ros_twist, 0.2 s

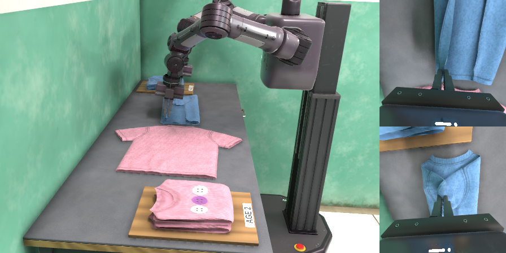R 502 -157 846, 12 1 -99, -99 -4 -12, 4. L 518 102 818, 12 0 -99, -99 -3 -12, 5. Base. Camera 357 1507 1317, 4 -93 -37, -100 -6 3

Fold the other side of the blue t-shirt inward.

right_twist: {linear: {x: -0.056, y: 0.000, z: -0.052}, angular: {x: 0.01, y: -0.12, z: 0.00}}
right_gripper: {position: 0.006}
left_twist: {linear: {x: -0.021, y: 0.003, z: -0.019}, angular: {x: -0.01, y: -0.08, z: 0.00}}
left_gripper: {position: 0.006}
cmd_vel: {linear: {x: 0.000, y: 0.000}, angular: {z: 0.00}}
